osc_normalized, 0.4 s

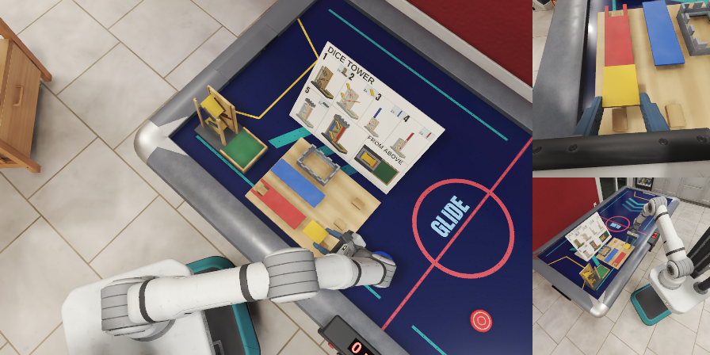R 100 -520 827, 63 36 -69, 50 -87 0, 48. Base. Camera -57 -289 2103, 29 -10 -95, -31 -95 0

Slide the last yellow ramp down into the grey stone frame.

[0.512, 0.186, 0.200, -0.112, 0.191, -0.001, 0.21, 0.000, 0.000, 0.000]
